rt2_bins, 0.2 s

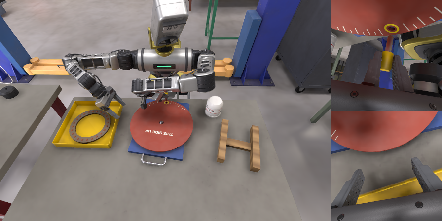R 323 -223 102, 7 52 -85, 99 -13 0, 80. L 211 5 103, -48 52 -71, -73 -68 0, 18. Base. Camera 881 70 762, -65 -6 -76, -6 100 -4

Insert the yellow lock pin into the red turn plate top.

0 128 128 128 128 128 128 71 128 127 124 129 129 128 255 128 128 128
